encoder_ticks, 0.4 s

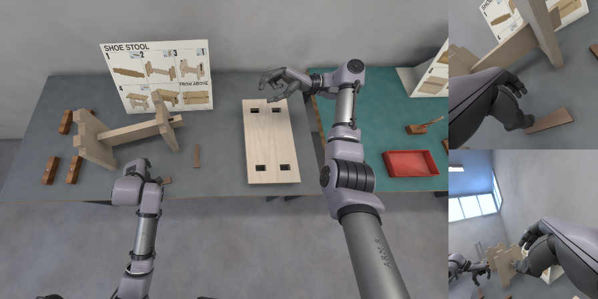R joints 55 8 44 94 -98 -27, 613 -86 295, -51 77 -38, 62 64 46, 32, tips 15 23 124, 23 70 125, 5 70 125, -11 40 66, -27 38 60. L joints -19 1 124 -18 -74 31, 358 326 60, 0 0 -100, -86 -51 0, 46, tips 15 -16 124, 23 -78 125, 5 -78 125, -11 -40 66, -27 -38 60. Torso joints 474. Base. Camera 216 6 781, 36 4 -93, 11 -99 0
2679,2135,2549,3120,936,1737,32,15,23,124,23,70,125,5,70,125,-11,40,66,-27,38,60,1837,2060,3462,1845,1209,2405,46,15,-16,124,23,-78,125,5,-78,125,-11,-40,66,-27,-38,60,474,0,0,2048

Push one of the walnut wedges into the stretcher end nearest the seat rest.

2680,2135,2549,3119,936,1737,32,15,23,125,22,70,125,5,70,125,-11,40,67,-27,38,59,1750,2082,3527,1896,1249,2351,47,15,-16,124,23,-78,126,5,-78,126,-11,-40,66,-27,-38,60,474,0,0,2048
